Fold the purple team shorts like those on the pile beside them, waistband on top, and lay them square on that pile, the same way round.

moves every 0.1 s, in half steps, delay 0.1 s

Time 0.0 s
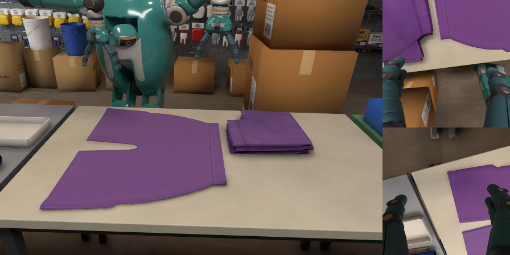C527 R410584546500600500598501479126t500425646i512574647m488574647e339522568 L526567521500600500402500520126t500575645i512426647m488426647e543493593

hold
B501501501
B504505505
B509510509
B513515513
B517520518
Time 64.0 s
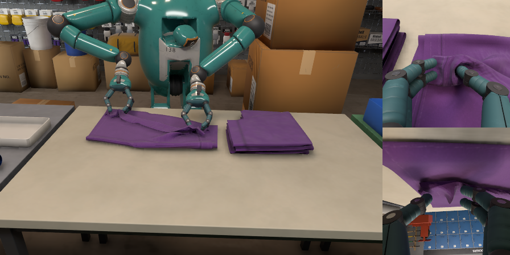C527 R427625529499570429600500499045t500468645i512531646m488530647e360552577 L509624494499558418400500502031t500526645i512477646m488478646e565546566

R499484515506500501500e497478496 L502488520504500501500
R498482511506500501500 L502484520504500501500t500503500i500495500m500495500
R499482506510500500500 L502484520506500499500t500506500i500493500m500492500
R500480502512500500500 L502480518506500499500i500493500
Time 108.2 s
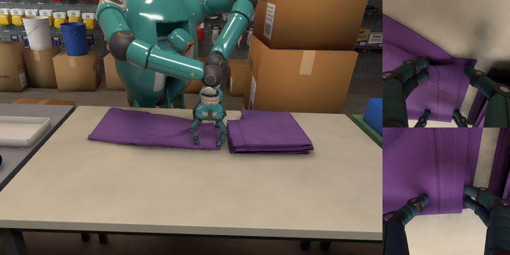C527 R518630474500600500600500499058t500462646i512537647m488538647e448553490 L520630509494599489600506499058t500538646i512464646m488463647e554520561

R498506500 L500504500500500498500
hold
L500506500
Rm500500499
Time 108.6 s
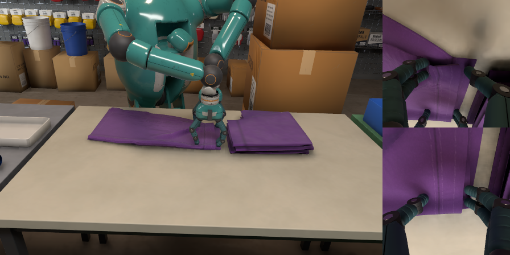C527 R518630474500600499600500499058t500462646i512537647m488538647e447553490 L520630509496599489600504499058t500538646i512464646m488463647e553520561

R500508500m500499500 Li500499501
hold
hold
Lm500500499
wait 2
R498506498t500505500i500495500m500495500 L498506500t500495500i500505500m500505500
R494506499 L496506499
R492508500t500505500m500495500 L494506499i500505500
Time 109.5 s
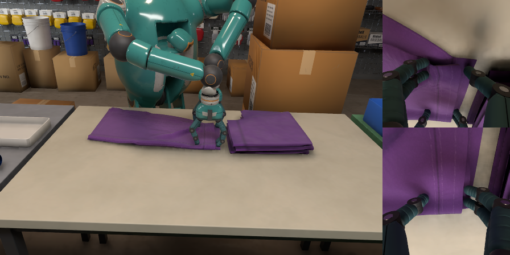C527 R518630474500600499600500499055t500463646i512536647m488536647e448553490 L520630509496599489600504499055t500537646i512465647m488465646e553520561

R492508500t500505500i500495500m500495500 L492506500503500504500t500495500i500505500m500504501
R492506500t500505500i500495500m500495500 L492506502t500495500i500505500m500504501
R492506500t500505500i500495500m500495500 L494506501500500502500t500495500i500505500m500505500
R492508500t500505500i500495500m500495500 L492506500t500495500i500505500m500505500
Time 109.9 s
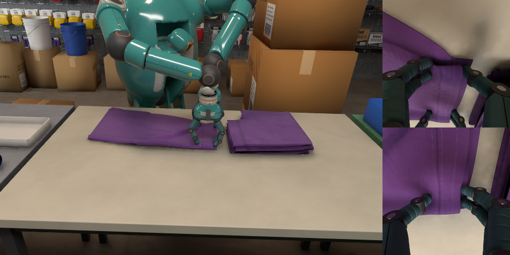C527 R516630474500600499600500499046t500468646i512531647m488531647e446553489 L519630509495599490600505499046t500532646i512470647m488470647e552520561

R492508500t500505500i500495500m500495500 L492506500500500502500t500495500i500505500m500506500
R492506500t500505500i500495500m500495500 L492506502t500495500i500505500m500505500
R492508500t500505500i500495500m500495500 L492506502501500504500t500495500i500505500m500505500
R492508500t500505500i500495500m500495500 L492506502t500495500i500505500m500505500
